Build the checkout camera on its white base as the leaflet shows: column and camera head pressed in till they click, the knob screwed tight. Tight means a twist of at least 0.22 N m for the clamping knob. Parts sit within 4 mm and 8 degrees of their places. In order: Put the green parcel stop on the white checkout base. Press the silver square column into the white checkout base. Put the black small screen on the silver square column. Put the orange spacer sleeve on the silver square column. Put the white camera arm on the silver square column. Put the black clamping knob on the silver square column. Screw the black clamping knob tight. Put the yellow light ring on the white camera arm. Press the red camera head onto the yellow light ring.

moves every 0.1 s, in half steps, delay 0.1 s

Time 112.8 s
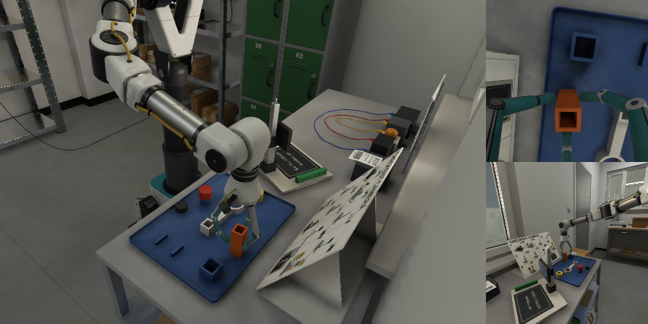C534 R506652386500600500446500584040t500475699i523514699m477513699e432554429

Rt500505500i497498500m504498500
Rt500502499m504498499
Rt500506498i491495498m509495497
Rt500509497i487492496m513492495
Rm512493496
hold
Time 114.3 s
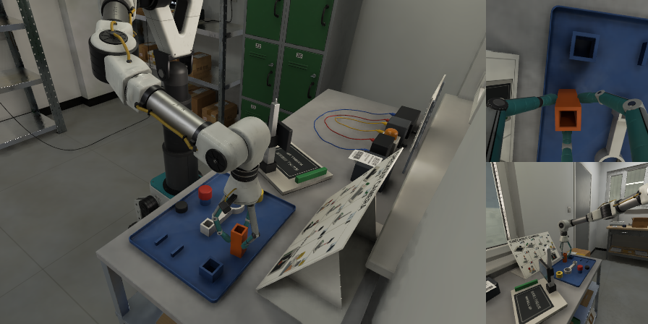C534 R506652386500600500446500584033t500478699i521512699m481511699e432554429

R505430524499486498500e483466487
R511420542500478500500e483458487
R516410563500474500500
R521404579500472500500
R523400592500474500500
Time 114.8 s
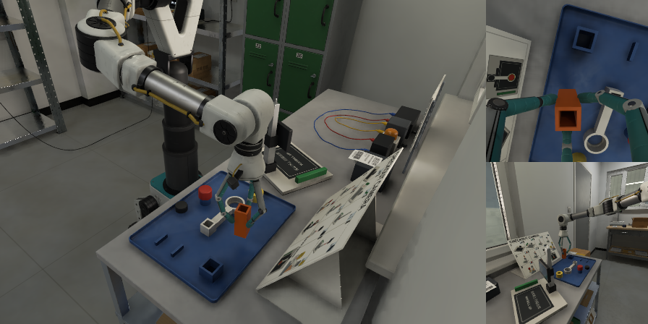C534 R509637393500600499436501576033t500478699i521512699m481511699e427547427

R523400599501474502500
R524400601501474502500
R526402600501472502500
R527402602500472500500i487491495
R527402602500472500500
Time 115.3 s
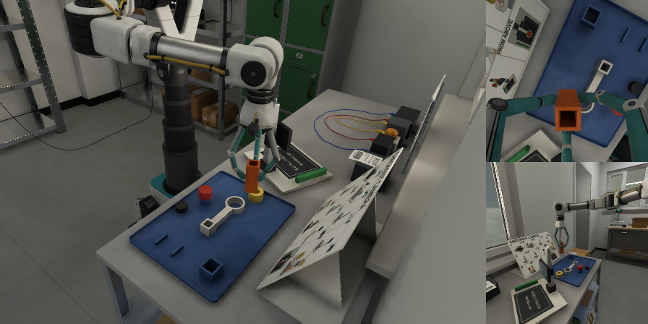C534 R514617413500600499422501562033t500478699i521512699m481511699e425538425

R526402603501472502500
R526402603500472503500
R527404604500472503500
R527404604498474501500
R527404604501474502500m512495497
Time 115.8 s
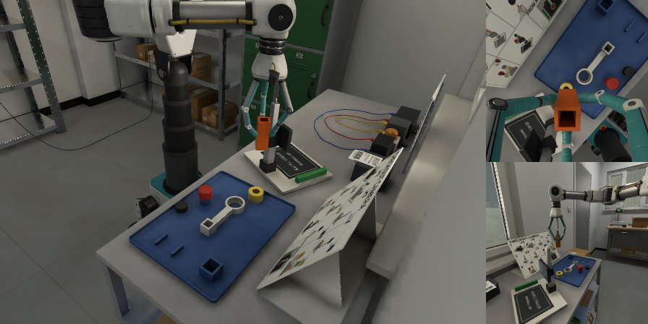C534 R520596434500600498411501545033t500478699i521512699m481511699e431530426

R527406604501474502500
R528410606501472502500
R529412610500472500500
R528420613500472500500e559454526
R527430612500472500500e561458530
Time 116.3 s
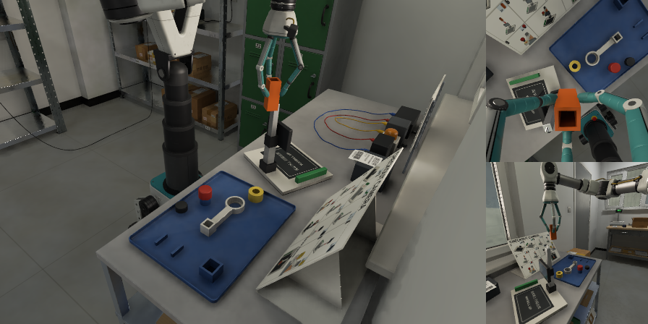C534 R527576458500600498403501525033t500478699i521512699m481511699e444520431

R528450606500472500500
R525476596498474501500
R519510573500474503500
R510532547501474502500m511493496
R505534524
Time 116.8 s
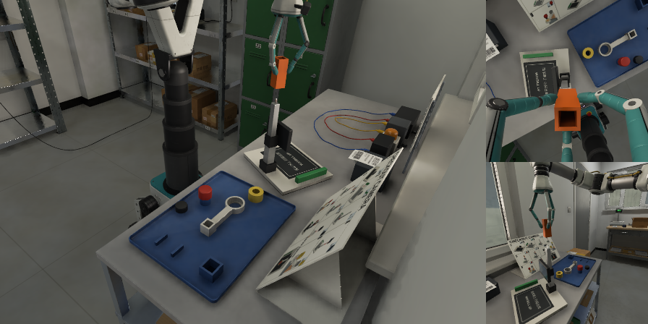C534 R531572476499600497400499505033t500478699i521512699m481511699e456516436

R500518510502490499500
hold
hold
R500498503
hold
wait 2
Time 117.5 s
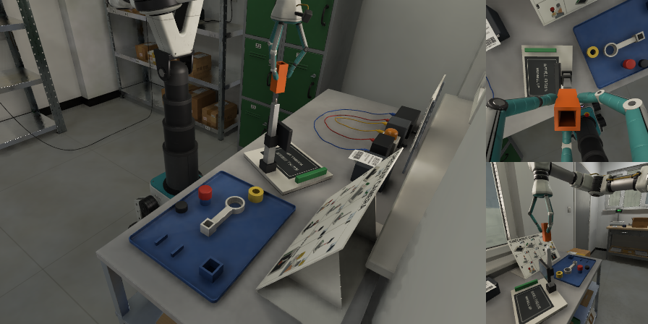C534 R532575477500600498400500500033t500478699i521512699m481511699e456518436

R500500503
hold
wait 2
R488518504496500488500
R479536505493502478500
R478546507495502476500
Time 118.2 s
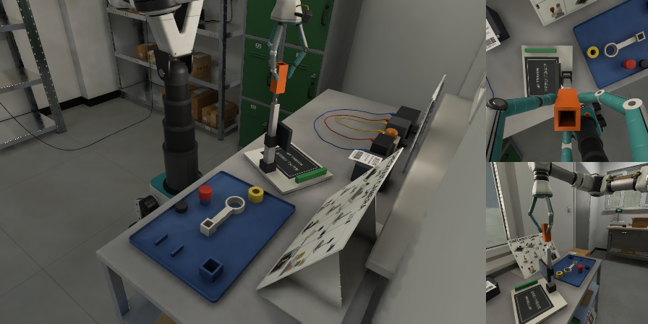C534 R532576477501600498400501501033t500478699i521512699m481511699e455518435

R486540505
R496530505
R502522503
R505510504
R504504502m511495497
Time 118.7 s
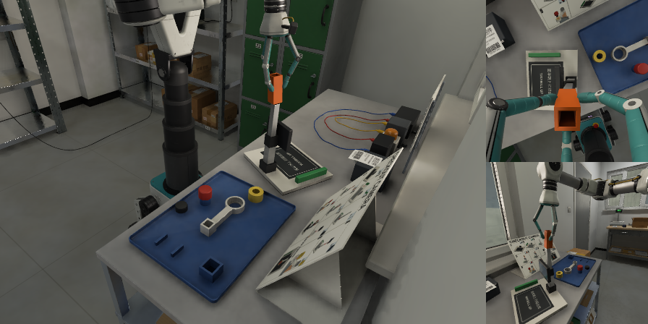C534 R530584477512599496401512501033t500478699i521512699m481511699e448523432

R507500502
R508500501
R508502501500500503500
R506504501501500504500
R504508502500500507500
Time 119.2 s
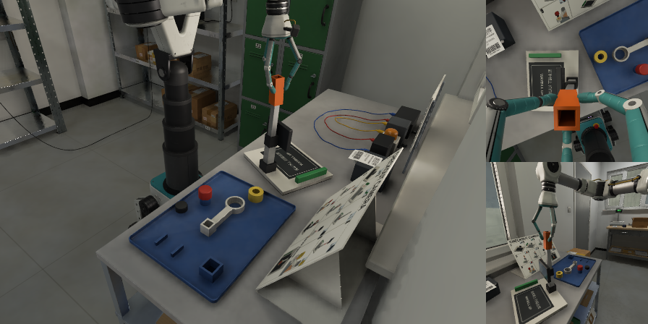C534 R531585477511599496401511501033t500478699i521512699m481511699e449524432

R504508502501500509500
hold
hold
Rt501510497i486491495m510493497
R500498503
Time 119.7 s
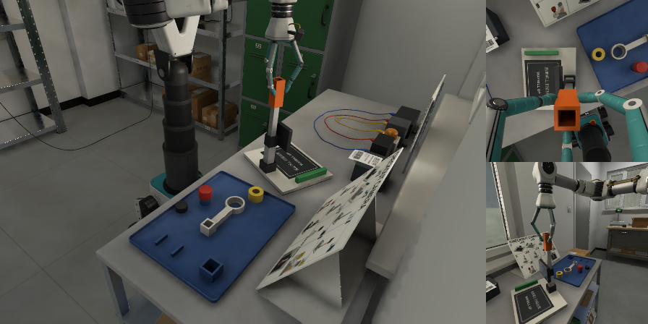C534 R531587477506600497400506501033t500478699i521512699m481511699e452524433

hold
hold
R501514502501500504500
R504532502503500510500
R504554502
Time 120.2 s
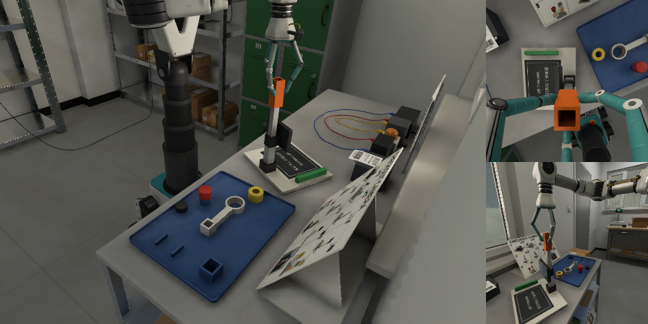C534 R531587477506600497400506501033t500478699i521512699m481511699e452524433

R504568502
R500578503
R500580503
R500574503
R500566503
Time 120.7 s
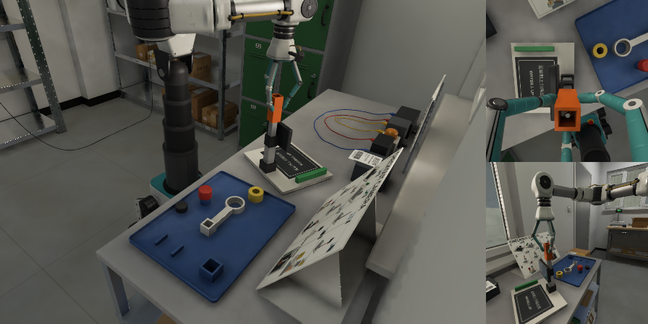C534 R531602477501600498400501501033t500478699i521512699m481511699e454532434

R500552503
R500540503i486490495m510495497
R500524503
hold
hold
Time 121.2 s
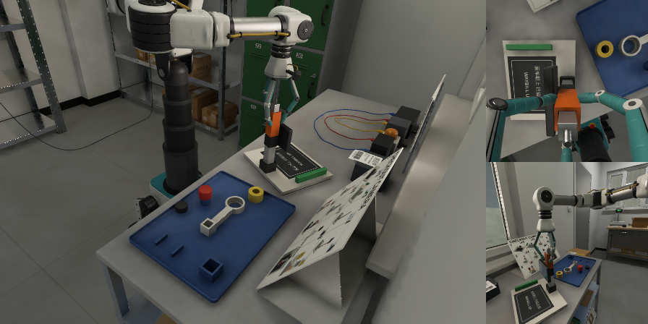C534 R531613477501600498400501501033t500478699i521512699m481511699e453537434

hold
Rt500505499i493495498m505497499
Rt500501500i500500501m500500501
Rt500499500i501500500m499500500
Rt500498500i501500500m499501500
Rt500498499i501501499m498501499
Rt500497500i502501500m498501500
Rt500494500i505503500m494503500
Ri504502500m495503500
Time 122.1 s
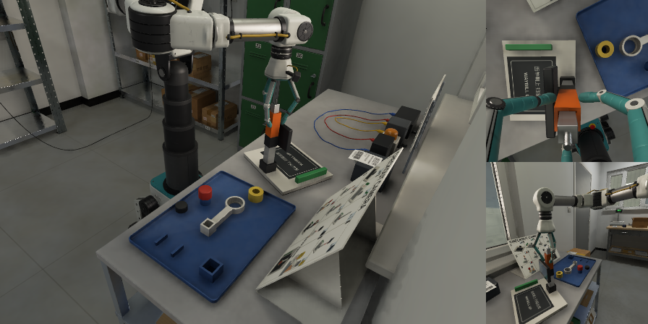C534 R532613477501600498400501501039t500474699i523514699m478512699e453538434

hold
hold
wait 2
R500468503t500499501
R500436503
R500400503
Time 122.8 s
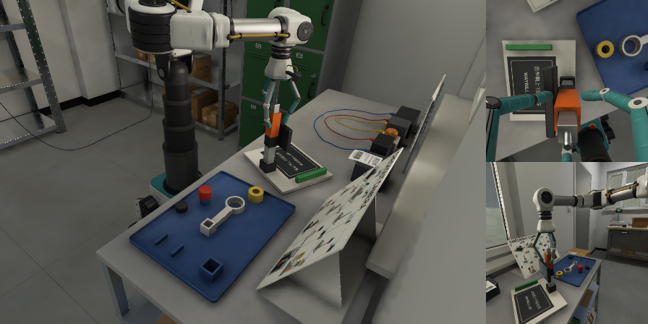C534 R531613477501600498400501501049t500469699i527516699m473515699e453537434

R500380503t500499500i501501501m498501501
R498366501
R495362496501500502500i501500500m499501500
R485366479e482434493
R471380457501502502500
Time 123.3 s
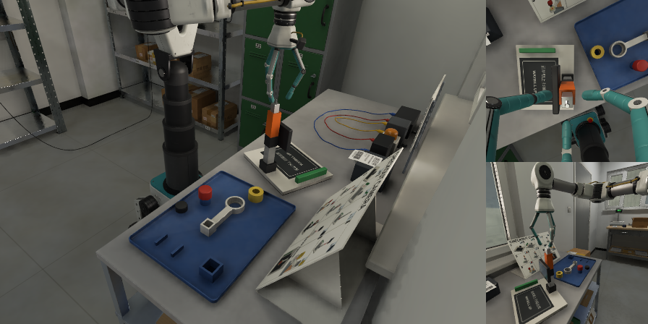C534 R531588476502600498400502501052t500467700i528517700m472516700e454526434

R452420428
R438466404
R431512392500502503500
R431542392500504503500
R433564398
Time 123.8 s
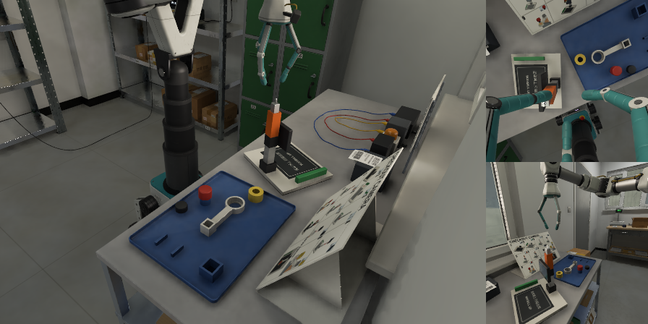C534 R522574461501600499400501502052t500467700i528516699m472516700e440519429

R436574403
R439582406500502500500
R441586409500502500500
R442590411
R443592413500502500500
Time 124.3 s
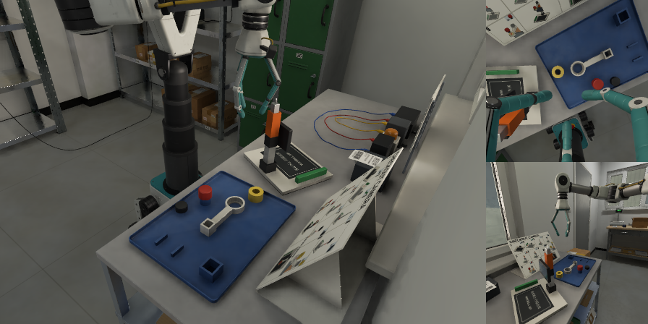C534 R508590439500600499400500504052t500467700i528516699m472516700e421528424

R445594414
R443596415500504500500
R445598419e447528502
R448600422
R451604427498502501500
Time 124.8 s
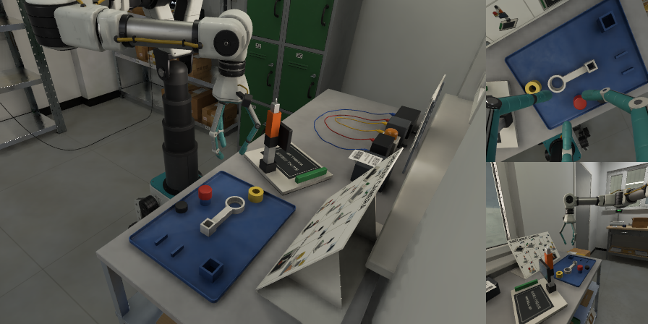C534 R496610420500600500400500506052t500467700i528516699m472516700e407535424

R456608433
R464606444
R471600457499502498500
R480590473499504498500
R488576484
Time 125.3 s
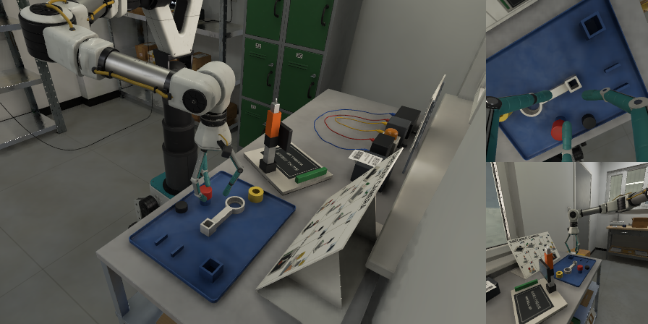C534 R487633406499600500400499507052t500467700i528516699m472516700e402542425

R495550494
hold
hold
R498498504500500500500
hold
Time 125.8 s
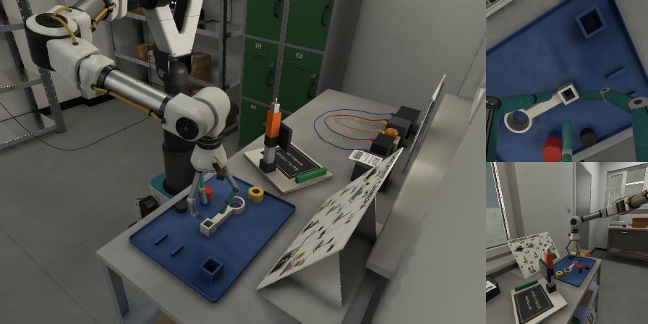C534 R486644404500600500400500509052t500467700i528516699m472516700e403546426

hold
R500520503
R500544503
R500562503
R501562502
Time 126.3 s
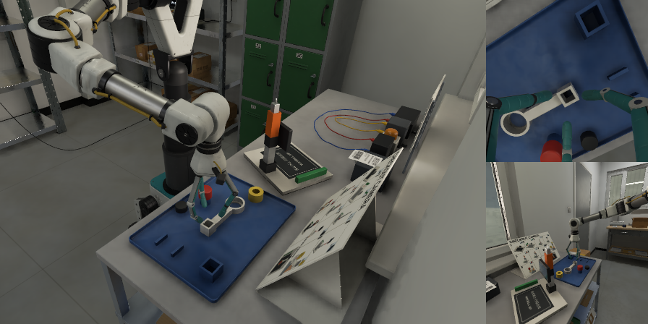C534 R486648404500600500400500509052t500467700i528516699m472516700e403548426

R501554504
R500542503
R500526503
hold
hold
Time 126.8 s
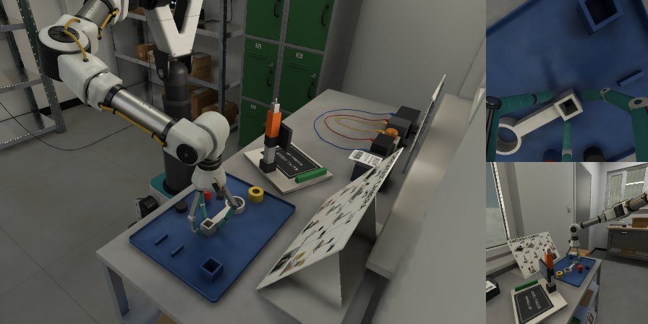C534 R486659404500600500400500509052t500467700i528516699m472516700e406552427

Rt500503500i498499500m502498500
Rt500505500i496498500m504497500
Rt500505500i496498500m504497500
Rt500505500i496498500m505498500
Rt500505500i496498500m505498500
Rt500505500i496498500m504498500
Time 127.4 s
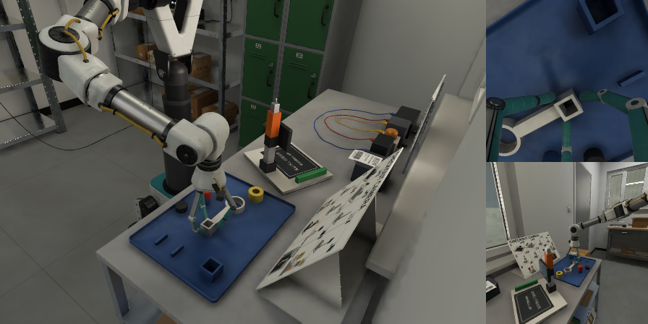C534 R486659404500600500400500509041t500474700i524514699m477513699e406553427

Rt500501500i496498500m500499500
Ri496498501
Rt500505499i497498499m505497499
Rt500511497i491495497m513493496
Rt500512497i490494496m515492496
Rt500510497i490493496
Ri490493496m513491495
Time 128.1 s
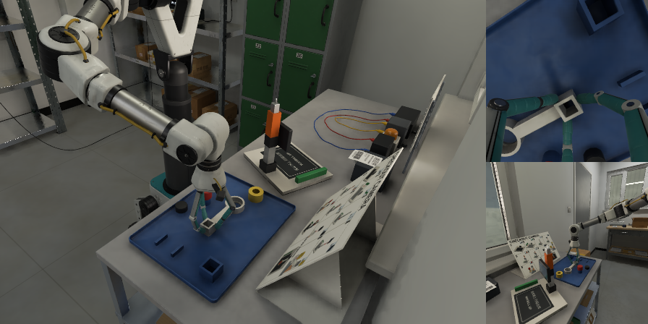C534 R486659404500600500400500509033t500478699i519512699m480513700e406553427

Rt500510497i489493496m513490495
hold
Rt500511497i488494496
Rm514490495
R500486503m514489495
R500466503500502500500t500512497i487493496
R501438504500504500500m515489495e488472494
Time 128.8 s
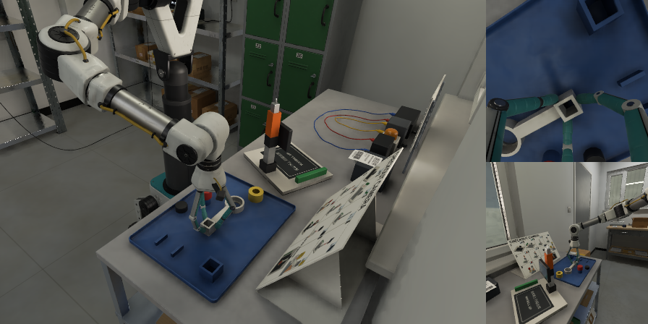C534 R486658404500600500400500509032t500478699i519511699m480513699e406553427

R502416506500508500500e482462493
R503394508500510500500t500513496m516488494
R504378512500512500500t500514496i485492495m517487494
R507366517500512500500
R511362522500512500500
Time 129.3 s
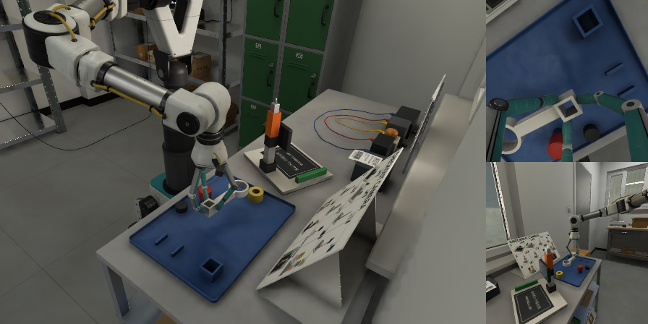C534 R486639405500600500401500515032t500478699i518511699m480512699e402545425

R517360530501510502500
R522362536501510502500
R527366547501512502500
R531370556500512500500e522458496
R538376566500512500500e532458496
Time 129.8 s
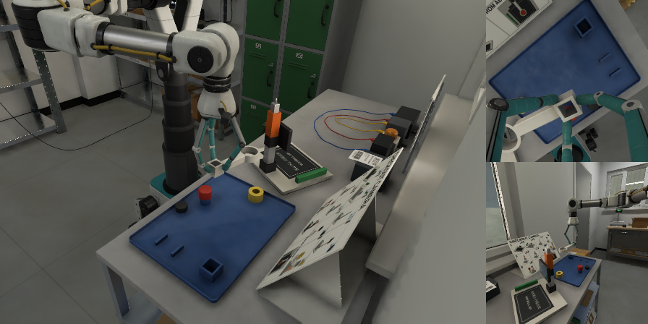C534 R490610412500600500403500524032t500478699i518511698m479512700e402536424

R544384574500510500500e545458497
R549394583501510502500
R554404591501512502500i487491495m518488493
R559414601500512500500
R564426607500512500500
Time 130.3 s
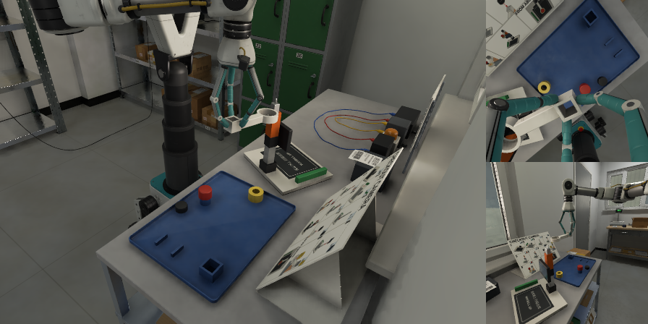C534 R501588428500600500405500532032t500478699i518511698m479512699e411527424

R567436612500512500500
R569446615500512500500
R571454617500512500500
R572460618502510499500
R570470620502510499500e593478529
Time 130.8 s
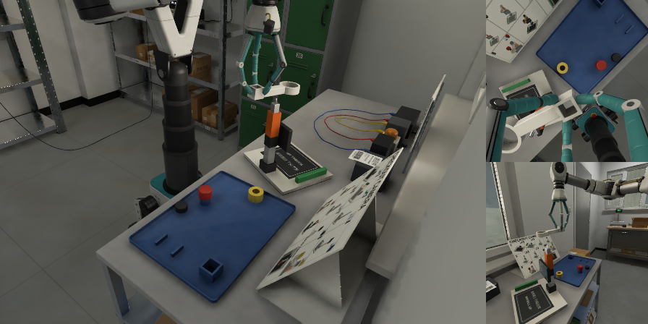C534 R515576451500600499408500540032t500478699i518511698m480512699e430522426

R571482617502510499500
R565504609500512500500
R555528596500512500500
R542546571502512499500
R523556545502512499500t499514496i487492496m518487493
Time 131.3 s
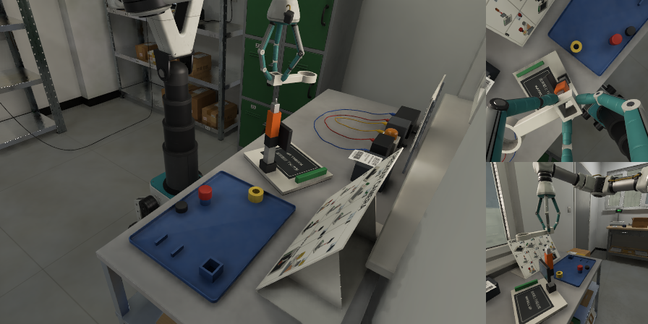C534 R529576473500600499412500547032t500478699i518511698m480512699e451519433

R509550523
R503530510
hold
R501500504499502498500
hold
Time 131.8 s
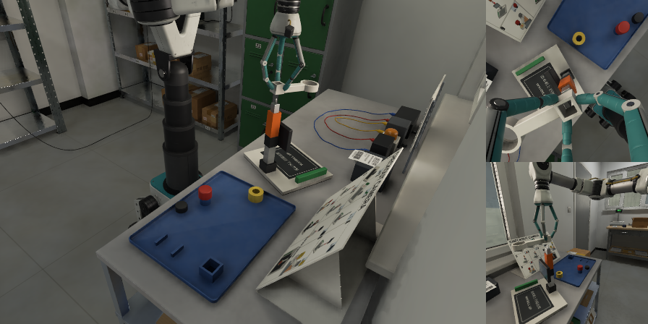C534 R532584477500600500414500551032t500478699i518511698m480512699e455523435

hold
hold
R495506504499498491500
R490514503500498483500
R485522503498496477500
R485524503498496477500
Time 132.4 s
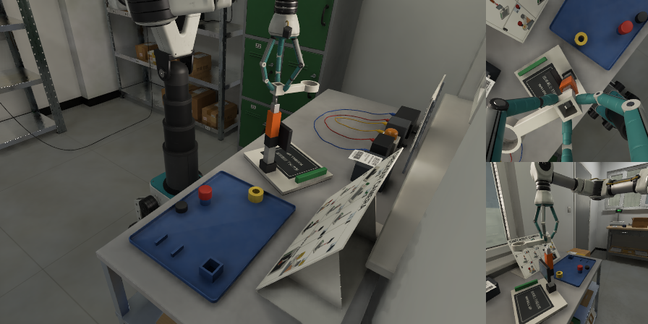C534 R532585477504600499414504551032t500478699i518511698m480512699e452524434

R491528504497498482500
R495528504t499514496i488493497m518486493
R500524503
R500518503
R504510502
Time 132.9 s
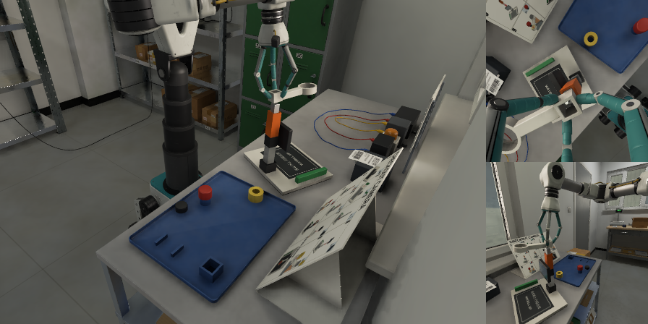C534 R530591477515599498415514550032t500478699i518511699m480512699e446528430

R506504501
R508500501
R508500501
R507502500501500502500
R506504501501500504500
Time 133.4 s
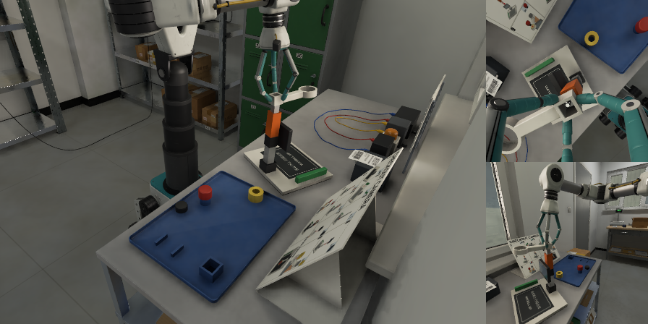C534 R531593477515599498414514550032t500479699i518512699m480513699e447529431

R506506501503500508500
R504508502503500508500
hold
hold
R501500502
